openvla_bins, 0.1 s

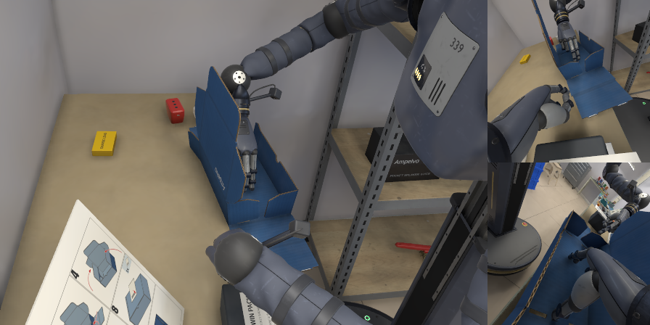R -5 21 1106, -14 81 57, 26 59 -76, 96, tips 13 -14 122, 24 106 124, 4 107 126, -10 40 67, -21 39 59. L 8 200 834, 21 69 69, 39 59 -71, 0, tips 33 -78 94, 29 -110 121, 5 -40 64, -10 -37 59, -22 -38 54. Base. Camera 723, 8 -78 -63

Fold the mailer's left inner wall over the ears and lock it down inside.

128 128 128 128 128 128 255 128 128 128 128 128 128 128 127 128 128 128 128 128 128 128 145 126 132 122 118 142 0 128 128 128 128 128 128 128 128 128 128 128 128 128 128 128 128 128 128
